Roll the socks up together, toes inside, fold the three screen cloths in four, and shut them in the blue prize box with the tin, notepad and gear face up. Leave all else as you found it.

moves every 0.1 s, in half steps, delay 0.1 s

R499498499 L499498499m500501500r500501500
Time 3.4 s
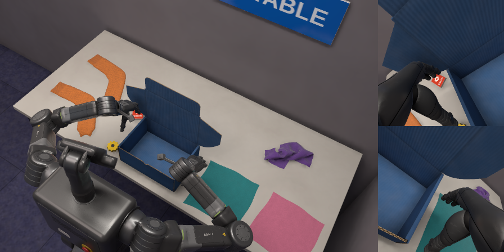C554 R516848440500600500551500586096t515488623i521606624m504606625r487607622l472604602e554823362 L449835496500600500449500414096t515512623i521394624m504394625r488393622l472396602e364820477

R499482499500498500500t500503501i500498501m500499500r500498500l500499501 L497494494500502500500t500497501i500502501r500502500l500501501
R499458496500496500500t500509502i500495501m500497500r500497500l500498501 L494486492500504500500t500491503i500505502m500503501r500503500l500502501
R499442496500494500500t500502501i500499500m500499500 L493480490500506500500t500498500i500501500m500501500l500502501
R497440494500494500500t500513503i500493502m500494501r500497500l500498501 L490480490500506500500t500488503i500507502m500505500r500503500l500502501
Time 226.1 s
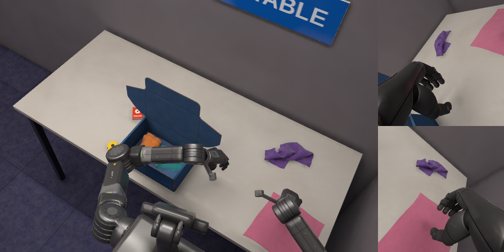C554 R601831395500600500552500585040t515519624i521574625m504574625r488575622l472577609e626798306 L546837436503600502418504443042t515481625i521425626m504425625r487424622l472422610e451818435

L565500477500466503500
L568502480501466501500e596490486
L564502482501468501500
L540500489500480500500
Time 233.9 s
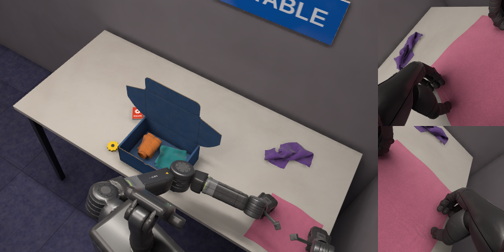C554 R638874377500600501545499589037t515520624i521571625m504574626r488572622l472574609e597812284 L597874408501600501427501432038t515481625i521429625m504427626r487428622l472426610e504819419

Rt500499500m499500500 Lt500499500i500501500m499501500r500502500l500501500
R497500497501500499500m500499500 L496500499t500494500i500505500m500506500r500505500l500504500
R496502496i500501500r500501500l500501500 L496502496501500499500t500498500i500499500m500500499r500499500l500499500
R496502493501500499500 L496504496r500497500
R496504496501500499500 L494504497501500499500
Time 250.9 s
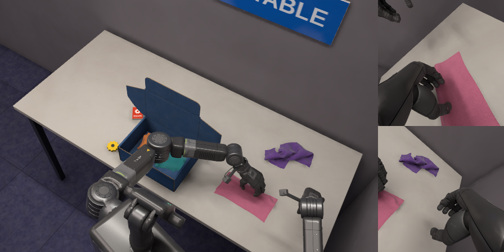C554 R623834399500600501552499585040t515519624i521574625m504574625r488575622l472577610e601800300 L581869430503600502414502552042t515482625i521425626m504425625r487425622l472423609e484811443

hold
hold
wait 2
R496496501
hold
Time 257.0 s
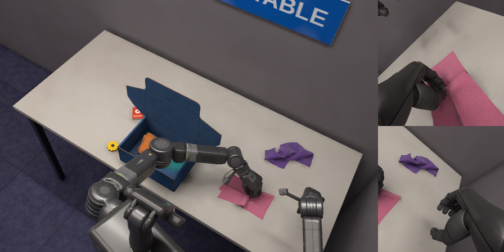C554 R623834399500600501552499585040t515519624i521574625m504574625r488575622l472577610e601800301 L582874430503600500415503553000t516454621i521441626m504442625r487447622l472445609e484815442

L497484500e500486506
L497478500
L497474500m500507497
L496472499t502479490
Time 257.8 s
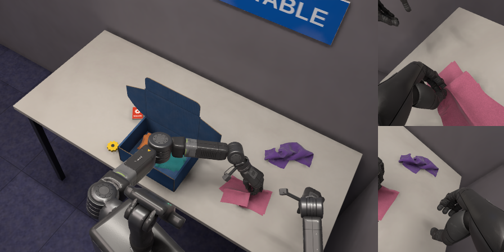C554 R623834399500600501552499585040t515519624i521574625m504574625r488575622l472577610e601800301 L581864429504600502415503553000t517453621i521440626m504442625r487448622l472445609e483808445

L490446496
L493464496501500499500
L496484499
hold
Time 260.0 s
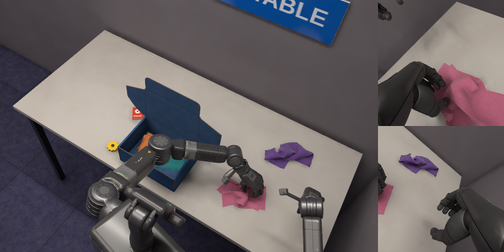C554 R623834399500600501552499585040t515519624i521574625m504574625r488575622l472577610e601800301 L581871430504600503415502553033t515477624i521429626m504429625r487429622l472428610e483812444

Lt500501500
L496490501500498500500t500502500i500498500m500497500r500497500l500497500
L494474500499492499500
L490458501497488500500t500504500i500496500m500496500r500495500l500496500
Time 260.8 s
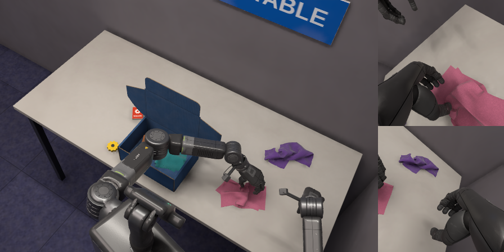C554 R623834399500600501552499585040t515519624i521574625m504574625r488575622l472577610e601800301 L579861431503600502409502542044t515483624i521424626m504424625r487423622l472421609e479805449

L483468506499468501500
L482470507499468501500
L482472507499468501500
L479472510499468501500
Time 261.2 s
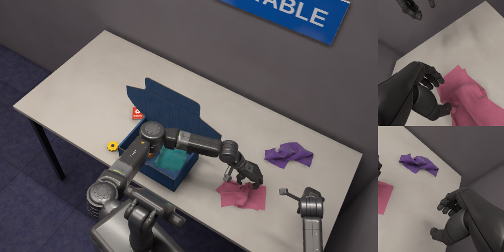C554 R623834399500600501552499585040t515519624i521574625m504574625r488575622l472577610e601800301 L576855432502600502402502521044t515483624i521424626m504423625r487422622l472421609e474799452

L477476509499468501500
L476480513499468501500
L476484513497468500500
L475486514497468500500
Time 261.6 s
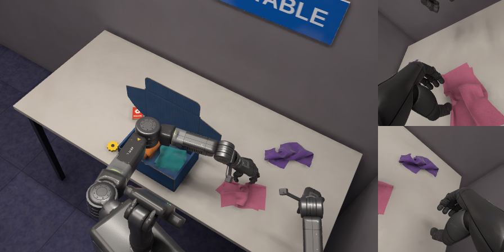C554 R623834399500600501552499585040t515519624i521574625m504574625r488575622l472577610e601800301 L571851434501600501400501498044t515483624i521424626m504423625r487422622l472421609e470796454

L472488514499468501500
L477492511499474501500
L487496504
Le503492500
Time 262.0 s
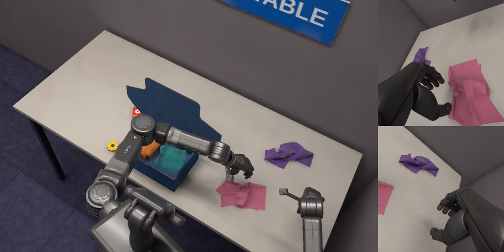C554 R623834399500600501552499585040t515519624i521574625m504574625r488575622l472577610e601800301 L567849437501600500403501477044t515483624i521424626m504423625r487422622l472421609e467796455

hold
hold
R482512530500494500500t500501500r500499500l500499500 L489502503500488500500t500499500i500501500m500501500r500501500l500501500
R465528561500488500500i500499500e496508552 L480508506501478499500r500502500
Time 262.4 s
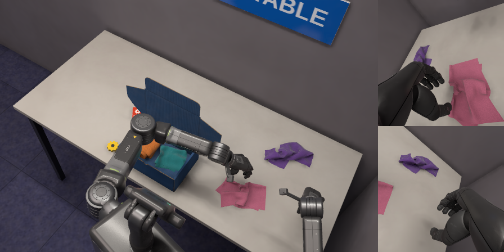C554 R623834399500600501552499585040t515519624i521574625m504574625r488575622l472577610e601801302 L567849437500600500403500477044t515483624i521424626m504423625r487422622l472421609e467795455

R455538576500484500500m500499500 L477512509501472499500t501495500i500503500
R459536572501484499500m499500500r500498500l500498500 L479514507500472500500t500498500i500502500m500502500r500502500l500502500
R459538567501484499500t500505500i500497500m500499500 L480514506500472500500t500496500i500503500
R463536559501484499500t500502500i500498500m500498500 L482514504501472499500t501491499i500506499m500504499r500502500l500502500
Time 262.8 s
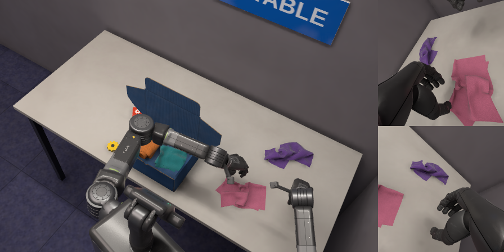C554 R614842414500600501542499591038t515520624i521573625m504574625r488573622l472575610e598804315 L563852438501600500409501458039t515480624i521426626m504425625r487425622l472423609e465797456

R465536555501484499500t500505499i500497499 L483516503501472499500t500499500i500502500m500501500
R466536551501484499500t500499500i500499500m500498500r500499500l501499500 L484518501500472500500t500496500i500503500m500502500r500502500l500502500
R468534547501484499500t500499500 L489518503500472500500t499504501i500498501
R470534541501484499500i500501500r500498500l500498500 L492518503500472500500t500502500i500499500m500502500r500502500l500502500
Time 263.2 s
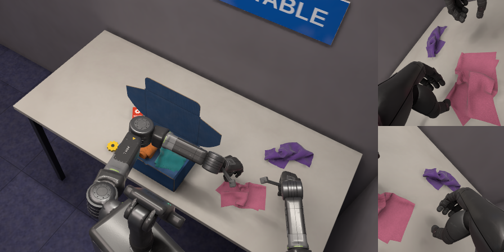C554 R608850426501600501532499595032t515524624i521570625m504571625r488572622l472574610e595808325 L560856439502600500419502441031t515475624i521430625m504428625r487427622l472425609e466800455

R470536535503484500500t500504500i500499500m500499500r500499500 L494520500501472501500t500502500i500499500
R475534528503484500500t500501500 L496520499503472500500e521510490
R476534524501488499500t500504500i500498500m500499500 L497520497501478499500
R476534521501492499500t500498500i500501500 L497522500501486499500
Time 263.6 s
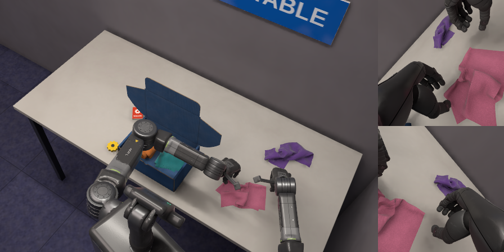C554 R602857433501600502521498598030t515525624i521570625m504570625r488571622l472573610e591811330 L559860439502600501433502426033t515477624i521429626m504429625r487428622l472426609e469803453

R476536518500494500500i500501500 L497524500500490500500
R477534517500494500500e487510516 L499526499500490500500
R482534513501494499500 L499528499500490500500
R484530510503494500500 L499528499503492500500
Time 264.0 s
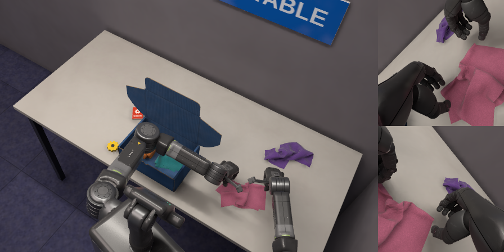C554 R598865437501600502516498599032t515523624i521570625m504570625r488571622l472573610e589814334 L559866440502600501439502421033t515477624i521429626m504429625r487428622l472426609e471806452

R492520503 L499516499
L499504496500498500500
hold
hold
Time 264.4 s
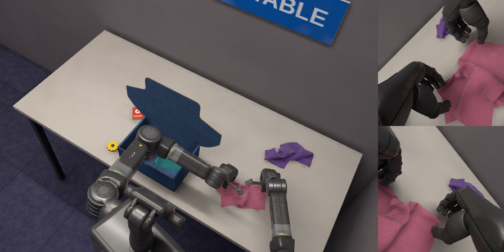C554 R596869438500600503514497599032t515523624i521570625m504570625r488571622l472573610e588816334 L559869440502600502441503419033t515477624i521429626m504429625r487428622l472426609e472808451

hold
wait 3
R500498497
hold
hold
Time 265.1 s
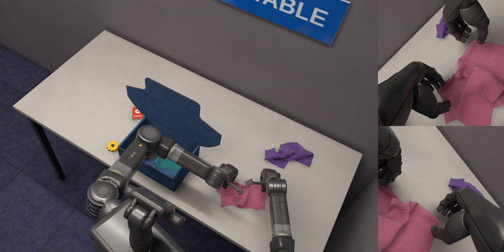C554 R597869438500600503514497599032t515523624i521570625m504570625r488571622l472573610e588816334 L559869439502600502441503419033t515477624i521429626m504429625r487428622l472426609e472808451

hold
R497508500 L500510500
R494518500 L501520499
R494522500 L500524497
R496518501 L500518497
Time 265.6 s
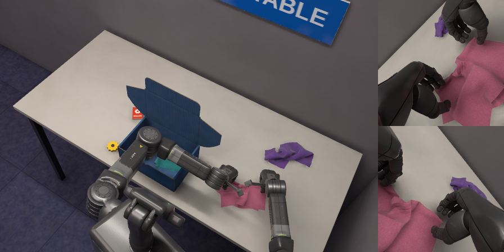C554 R596872438500600503514497599032t515523624i521570625m504570625r488571622l472573610e587817335 L559872439502600502441503419033t515477624i521429626m504429625r487428622l472426609e472810450

R497512500 L500512497
R499508499 L499508499
R500506497 L499506499
R499504499
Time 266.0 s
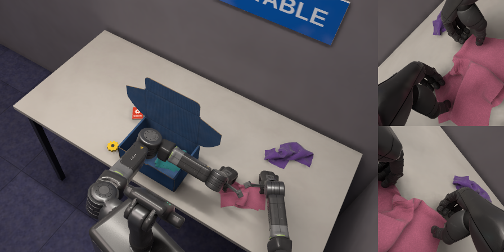C554 R596874438500600503514497599032t515523624i521570625m504570625r488571622l472573610e587818335 L559874439502600502441503419033t515477624i521429626m504430625r487428622l472426609e472811450

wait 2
Lm500499501
Rt500500501 Lt500501501
Rr500496500l500496500 Li500501500r500504500l500504500
Rt500508498i500496499m500498499r500494500l500494500 Lt501488498i500508499m500504499r500507500l500507500
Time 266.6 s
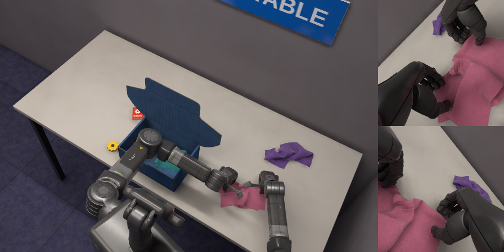C554 R596874438500600503514497599032t515523624i521570625m504570625r488571622l472572610e586818335 L559874439502600502441503419033t515477624i521429626m504429626r487429622l472426609e472811450

Rt500503500i500498500m500498500r500498500l500499500 Lt502475492i500514496m500508497
Rt500508499i500497500r500498500l501498500 L499504501t503471490i500516496m500509497r500505500l501505500
Rt501516496i500493498m500497499 Lt502486495i500508498m500506499r500504500l501504500
Rt502524492i499488497m500494498r500497500l500497500 Lt500502502i500501501m500502501r500504500l500504500
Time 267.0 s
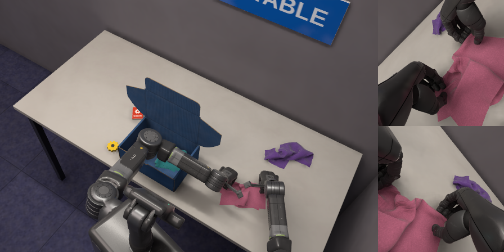C554 R596874438500600503514497599024t515529624i521567625m504568625r488566622l472568610e586818335 L559875439502600502441503419000t517455618i521441623m504437623r487436622l472434609e472812450

Rt502521492i499489497m500493498r500497500l500497500 Lt499505503r500504500l500504500
Rt502512495i500493498m500494499r500497500l500497500 Lt499507503i500500501r500503500l500503500
Rt501504499i500495499r500496500l500496500 Lt499506503i500499501m500501501r500503500l500503500
Rt500499502i500497500m500499501 Lt500505502i500498501
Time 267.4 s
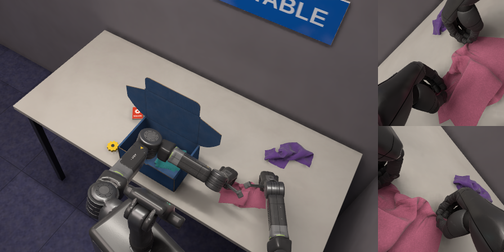C554 R596875438500600503514497599000t516547618i521559623m504561623r488563622l473564610e586819335 L559875439502600502441503419005t516460621i521442624m504438624r487441622l472439609e472811450

Rt500500501i500496500m500499501r500497500l500497500 Lt500504502m500500501r500502500l500502500
Rr500497500l500497500 Lt500503501i500498501r500499500l500499500
Rt501504499i500495499m500497500r500497500l500497500 Lt499503502i500499501m500501501r500497500l500497500
Rt501508497i500492498m500496499 Lt500497500i500502500m500501500r500501500l500501500
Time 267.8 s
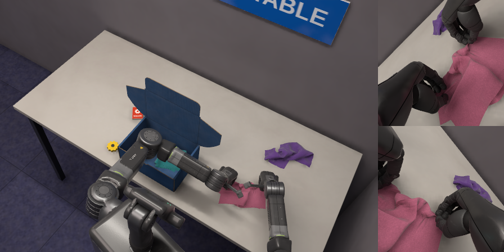C554 R596875438500600503514497599000t516545620i521558624m504559624r488558622l472560610e586819335 L559875439502600502441503419009t515463623i521441625m504439625r487441622l472439609e472811450

Rr500498500l500498500 Lt501488496i500506498m500503499r500503500l500503500
Rt501506498i499493498r500498500 Lt501486495i500508498m500505499r500504500l500504500
Rt501509497i499492497m500497499l500498500 Lt501488496i499507498m500504499
Rt502517492i499487495m500495498r500498500 Lt502481492i499511496m500506498r500502500
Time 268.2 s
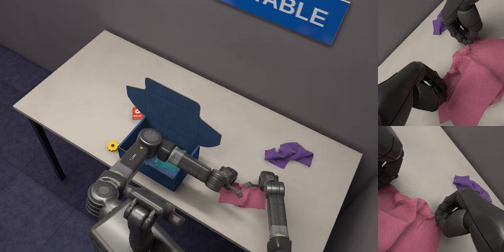C554 R596875438500600503514497599000t516546620i521558625m504557624r488556622l472558610e586819335 L559875439502600502441503419000t516457622i521444625m504443624r487444622l472443609e472811450

Rt503519490i499485494m500494498 Lt503477488i499514494m500506497r500502500l500502500
Rt503520490i499484494l500499500 Lt503475487i499516493m500507497
Rt503520490m501494498r500499500 Lr500502500
Rt503520489i499483493l500499500 Li499517493l501501500
Rt504521489m501494497r500498500l500498500 Lt503475487m501506498
Ri499482493 Ll500501500
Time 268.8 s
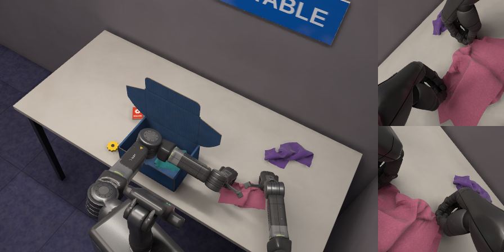C554 R596875438500600503514497599000t515548620i520559625m504555624r488553622l472555610e586819335 L559875439502600502441503419000t516456622i521443625m504445624r487447622l473445609e472811450

Rt504521489i500482493m500494497 Li499518493m501507497l500501500
Lt503475487r500501500l500501500
Rm500493497 Ll500501500
Li501519492m500507497
Ri499482493 Lt504474487l500501500
R499496499t504521489r500499500l500499500 L499500499e503494500
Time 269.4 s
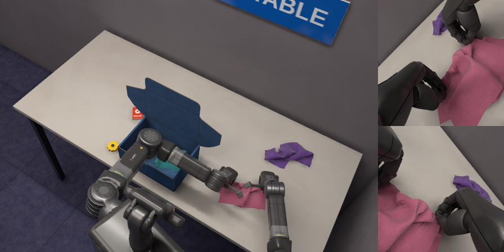C554 R596875438500600503514497599000t515548620i521558625m504555624r488552622l472554610e586819335 L559874439502600502441503419000t516455622i522444625m504445624r487448622l472446609e472811450

R499490499 L499492499m501508497r500501500l500501500e503490503
R499484499m501492497 L499484499i495515493
R499478499t504521489i497484493r500499500 L497480500l500501500
R500474497t504521488m501491496l501499500 L499476499
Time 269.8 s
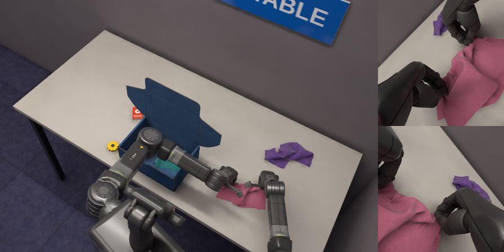C554 R596873438500600503514497599000t515549620i522555625m504556625r488551622l472553610e587818335 L559873439502600502441503419000t514447619i521451623m504445625r487449622l472447609e472809451

R500474494i498483493 L499476499m501509496
R501474490i500482492 L497474500i500511495
R504472484500498500500 L494474500
R507472479 L492472500
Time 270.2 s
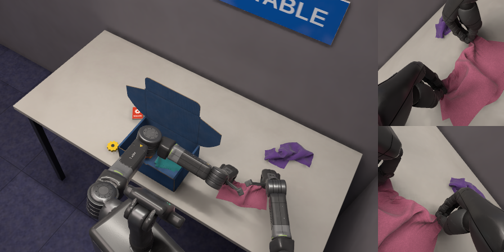C554 R597868437500600503514497599000t514550620i519556625m504556625r488551622l473553610e589816333 L559868440502600502441503419000t513448619i521452623m504444625r487449622l472448609e472807451

R511470475 L492470500r500501500
R513470470499500499500t505520489 L490468501
R516468465 L489468503499500501500
R511474472 L490476501
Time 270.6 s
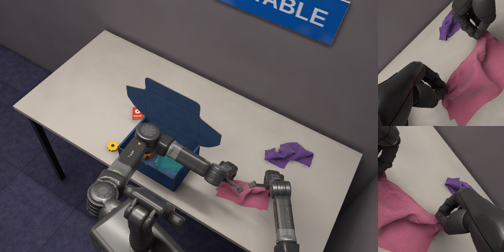C554 R599862432501600503513497599000t514552619i519555625m504556626r488551622l473553610e592814327 L557862440502600502441503419000t513448619i522452623m504444625r487450622l472448609e470805453

R504486484499500501500 L494486500
hold
hold
hold
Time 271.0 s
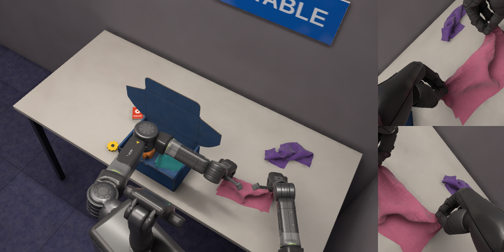C554 R600860429500600502514498599000t513552619i519556625m504556626r488551622l473553610e593813326 L556860440501600501441502419000t513448619i522452623m504444625r487450622l472448609e469804453

hold
R499482487500504500500e507488490 L496484496e500486503
R496468476500508500500e513482479 L493470493500502500500
R494462469500508500500 L489462492501504499500
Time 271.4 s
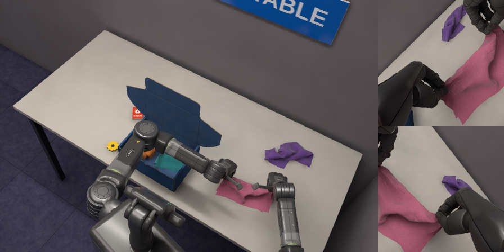C554 R600857427501600502516498599000t513552619i519556625m504556626r488551622l473553610e594811323 L556858440501600501441502419000t513448619i522452623m504444625r487450622l472448609e469802454

R490464467500508500500 L489464489500504500500
R491466469500508500500 L487466487500504500500
R489468469500508500500 L487468487500504500500
R487472467500508500500 L486470486500504500500
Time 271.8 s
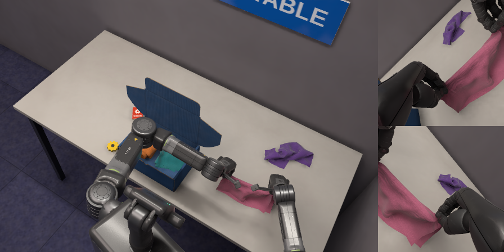C554 R599851420501600502522498598000t513552619i519556625m504556626r488551622l473553610e597809317 L554851437502600502439502421000t513448619i522452623m504444625r487450622l472448609e467799455

R487474465500510500500 L487474484500504500500
R487476465499508501500 L486478483
R486478466499506501500 L486478483499502501500
R484480465497506500500 L484478482499504501500
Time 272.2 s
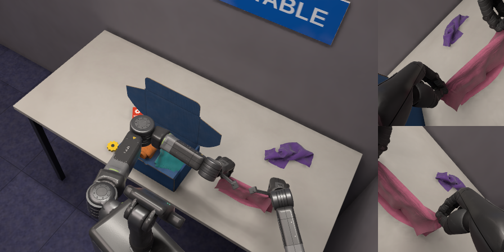C554 R596846413500600502527498596000t513552619i519556625m504556626r488551622l473553610e598807311 L551846434501600501437502423000t513448619i522452623m504444625r487450622l472448609e466797455

R482480462499508499500 L483480480
R482480459499508499500 L483482477500502500500
R480482458499506501500 L482482476499502501500e499486501
R479484459499506501500 L480484475499504501500
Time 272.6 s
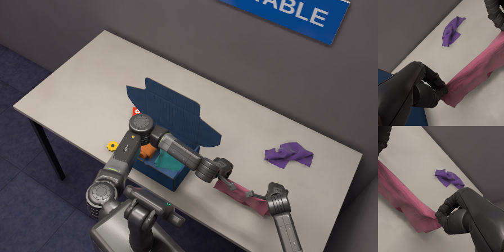C554 R592842406501600502532498595000t513552619i519556625m504556626r488551622l473553610e599806305 L548843429501600501435501424000t513448619i522452623m504444625r487450622l472448609e466795456

R479486456497506500500 L479486473
R477490458497506500500 L479490470499502501500
R479492459499506501500 L480490472499502501500
R487494473 L486494483
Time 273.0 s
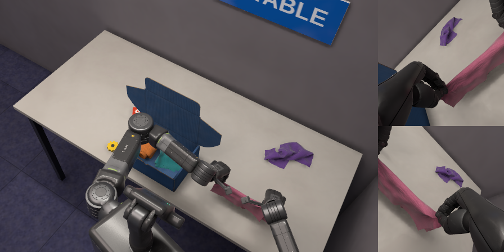C554 R588840397500600501536499593000t513552619i519556625m504556626r488551622l473553610e600805299 L545841424500600500433500425000t513448619i522452623m504444625r487450622l472448609e466794456

R494496489499502499500 L493496493
R500498497499502499500
Re503492500
hold
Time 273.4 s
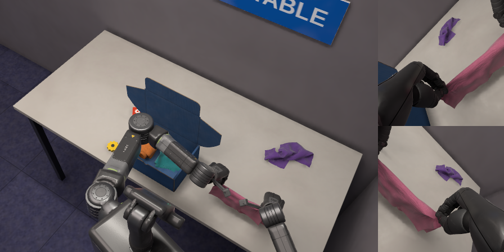C554 R587840396500600501537499593000t513552619i519556625m504556626r488551622l473553610e600804298 L544840423500600500433500426000t514448619i522452623m504444625r487450622l472448609e466794456

hold
hold
hold
hold
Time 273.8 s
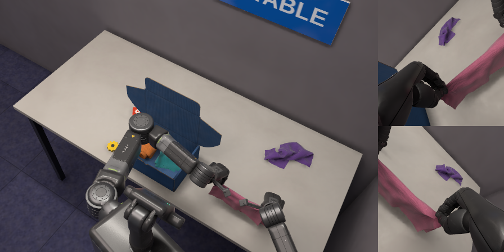C554 R587840396500600501537499593000t513552619i519556625m504556626r488551622l473553610e600804298 L544840423500600500433500426000t514448619i522452623m504444625r487450622l472448609e466794456

hold
hold
hold
hold
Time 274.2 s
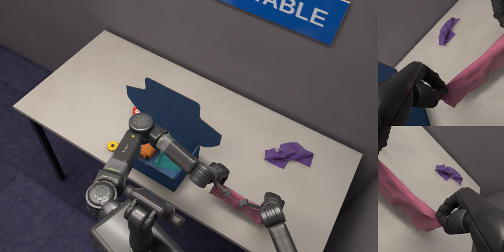C554 R587840396500600501537499593000t513552619i519556625m504556626r488551622l473553610e600804298 L544840423500600500433500426000t514448619i522452623m504444625r487450622l472448609e466794456

hold
hold
hold
hold
